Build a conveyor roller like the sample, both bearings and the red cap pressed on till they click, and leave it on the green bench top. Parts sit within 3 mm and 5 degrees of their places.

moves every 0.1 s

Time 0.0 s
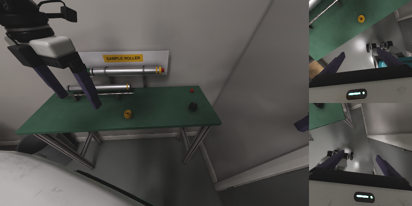C544 R614559283500600500594500466128e633522216 L443556311500600500594500467128e381496269

hold
B502500506
B507500520
B514500537
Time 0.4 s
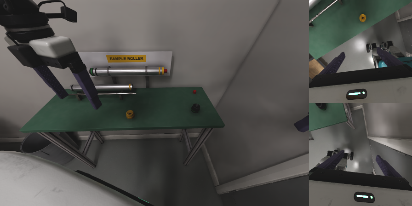C544 R614559283500600501594500466128e633522214 L443556311500600500594500467128e382497270

R499500502 L499501501 B520501551
B523501559
R499500502 B522501559
B519501553
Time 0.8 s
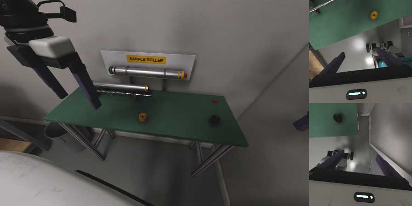C544 R614559283500600500594500467128e633522213 L443556310500600500594500467128e382497270

R500500499 B515501540
B509501523
R501500498
L501499499
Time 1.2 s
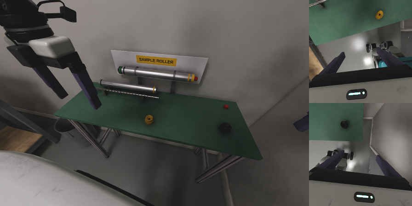C544 R614559283500600500594500466128e633522217 L443556310500600500594500467128e381497268

hold
hold
hold
hold
hold
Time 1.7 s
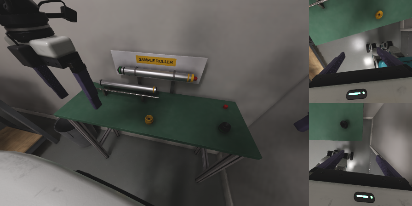C544 R614559283500600500594500466128e633522217 L443556310500600500594500467128e381496269

L499505507502496498460
L498511517503491495460
L497518529506484492460
L495524540508478489460
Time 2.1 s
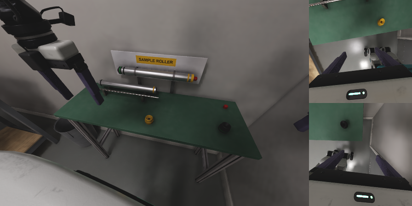C544 R614559283500600500594500466128e633522217 L443559316505600504597496476115e378503270

L494527545509475487460
L494527547510474487475
L497525547510474487500e490536501
L499523547509473487500e495521500
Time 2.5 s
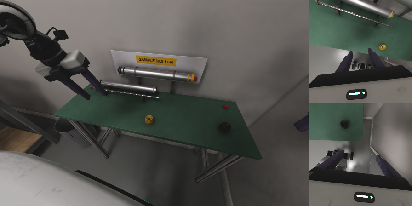C544 R614559283500600500594500466128e633522216 L441571335520596522597477512062e372521271

L499522546507473487500e498513502
L499521546507473486500e500512505
L501518545506473486500
L503516544506472487500
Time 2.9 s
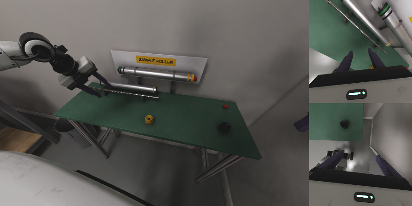C544 R614559283500600500594500466128e633522217 L440582358526587542574454549062e372530274

L504515544505472488500
L506513545503472488500e521564529
L510511546502472489500e531552534
L514508544501474491500
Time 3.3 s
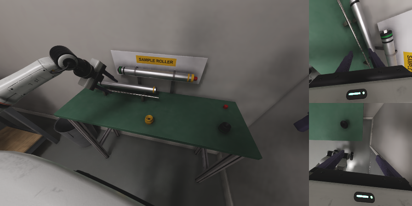C544 R614559283500600500594500466128e633522217 L443588378521580556538441571062e381556287

L512505534500480494500
L508503522500487497500
L504501511500493499500
hold
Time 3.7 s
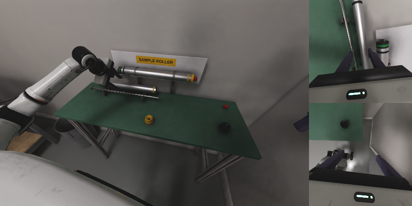C544 R614559283500600500594500466128e633522216 L447590388514580558519440578062e392564297

hold
hold
L501503506
L503509513
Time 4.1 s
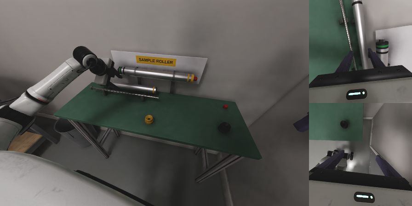C544 R614559283500600500594500466128e633522217 L447591390513580559518440578062e393565297

L505517521
L506523527
L507528528
L507530526
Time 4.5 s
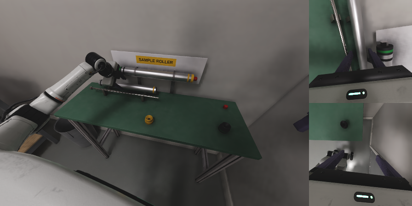C544 R614559283500600500594500466128e633522217 L450600400513580558518440578062e400569302

L505527522
L503522516
L502514510
L501507505
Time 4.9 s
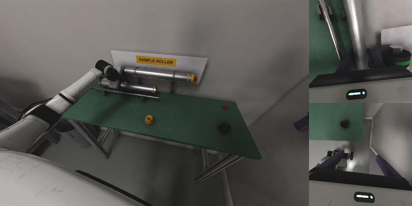C544 R614559283500600500594500466128e633522216 L451610408513580558518440578062e406571304

L501502502
hold
hold
L500500500500500500473
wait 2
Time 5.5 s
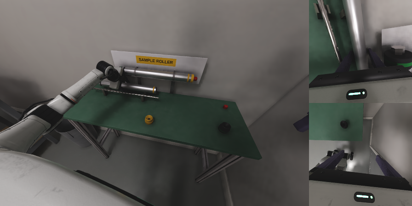C544 R614559283500600500594500466128e633522217 L452611408513580559518440578062e407572304

hold
hold
hold
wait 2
L499495499
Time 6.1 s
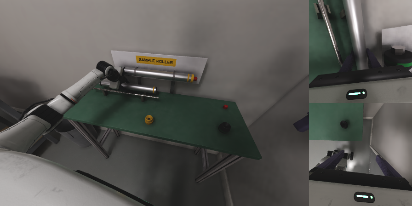C544 R614559283500600500594500466128e633522217 L452611408513580559518440578047e407572304

L498489495
L497475487
L496463478
L494455472e480489492
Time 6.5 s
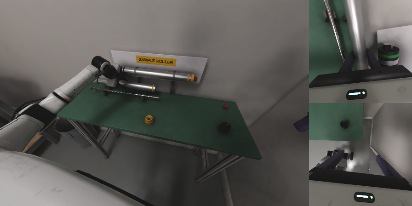C544 R614559283500600500594500466128e633522216 L450602402513580559518440578047e402569303

L493453470501501500500
L496454471504505502500
L499455475508510505500
L502458479512515509500
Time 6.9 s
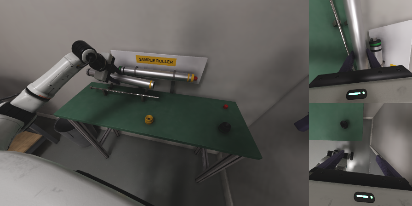C544 R614559283500600500594500466128e633522216 L448584391514578562524437574047e392562298

L505459483515519512500
L507460484517521513500
L509461484517522513500
L511464482517522512500
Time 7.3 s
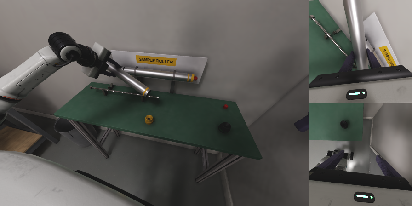C544 R614559283500600500594500466128e633522217 L451565383522563575559431541047e382553290

L513466482518522510500
L516469480518523509500
L519472478518524509500
L521474477519524508500
